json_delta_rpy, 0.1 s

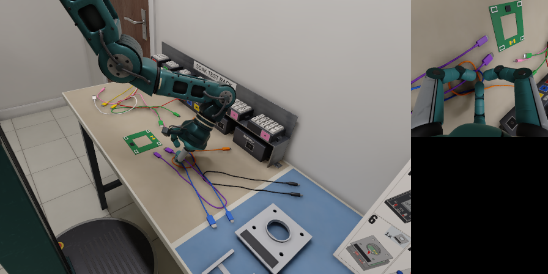R 337 -113 31, -8 51 -86, 78 57 26, 16, tips 0 -16 136, 14 8 137, -14 8 137. Base. Camera -30 -603 554, 56 57 -60, 76 -64 9

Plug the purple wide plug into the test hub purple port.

{"arm": {"position": {"x": -1.6, "y": 3.9, "z": -2.1}, "rotation": {"roll": 0.0, "pitch": 0.1, "yaw": 0.7}, "grip": 0.13, "thumb": {"thumb_x": 0.0, "thumb_y": -3.3, "thumb_z": -0.1}, "index": {"index_x": 2.4, "index_y": 0.6, "index_z": -0.1}, "middle": {"middle_x": -1.8, "middle_y": 0.9, "middle_z": -0.1}}}
